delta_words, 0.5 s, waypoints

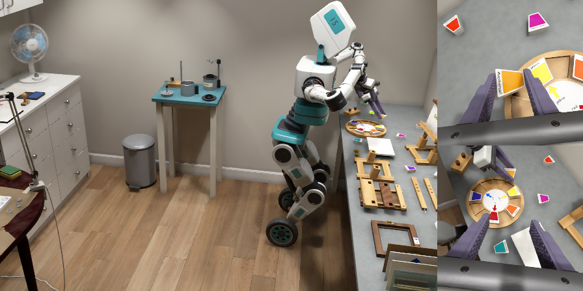R 832 915 2414, 44 77 47, 73 0 -68, 70. L 1015 1112 2629, 53 80 -30, -59 9 -80, 47. Base. Camera 1958, 1 45 89, 100 -1 0

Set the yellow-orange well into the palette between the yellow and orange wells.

R right 0 L left 14 down 2 near 43 cw 38 tipright 1 close 10 B500500500
